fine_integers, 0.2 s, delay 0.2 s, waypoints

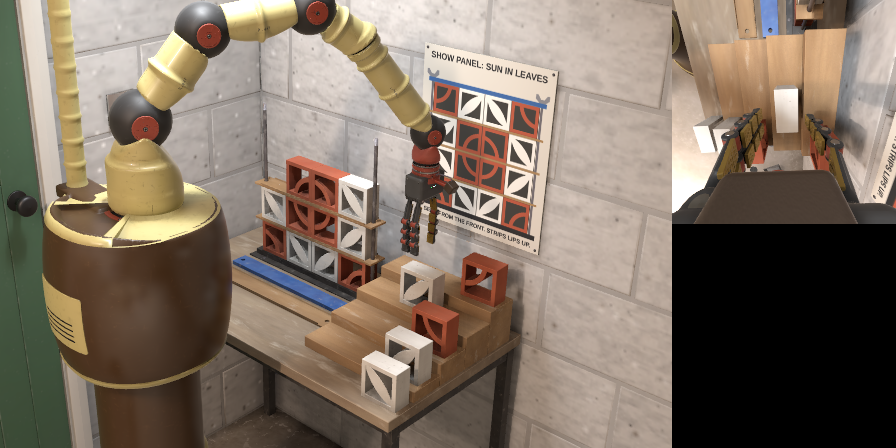R 636 -249 268, 0 1 -100, 100 9 0, 69. Base. Camera -917 -1638 1255, 61 67 -41, 74 -67 1
63570,-24941,26799,-21139,-23102,-93,6863,0,0,0

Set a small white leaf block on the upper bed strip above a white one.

64221,-26700,23410,-21292,-23092,-45,6861,58,-25,0
